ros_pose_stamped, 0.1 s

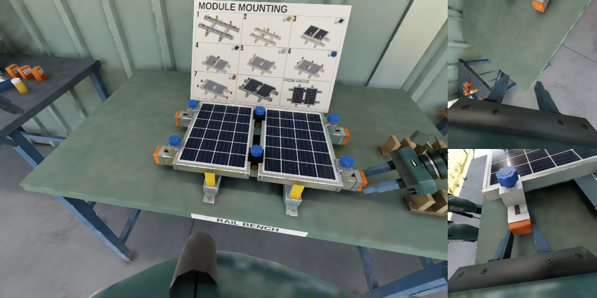R 391 -413 51, 20 74 -64, 96 -27 -1, 39. L 440 351 265, 51 0 -86, -86 3 -51, 54. Base. Head -6 46. Camera 110 -8 505, 69 -7 -72, -10 -100 0
right_pose: {position: {x: 0.3911, y: -0.4135, z: 0.0515}, orientation: {x: -0.723, y: -0.547, z: -0.334, w: 0.259}}
right_gripper: {position: 0.0387}
left_pose: {position: {x: 0.4398, y: 0.3507, z: 0.2647}, orientation: {x: -0.672, y: 0.691, z: -0.186, w: 0.191}}
left_gripper: {position: 0.0538}
base: {forward: 0.0000, left: 0.0000, turn_left: 0.000}
head: {pan: -0.099, tilt: 0.799}

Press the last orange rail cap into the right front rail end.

right_pose: {position: {x: 0.3909, y: -0.4155, z: 0.0524}, orientation: {x: -0.721, y: -0.546, z: -0.336, w: 0.262}}
right_gripper: {position: 0.0537}
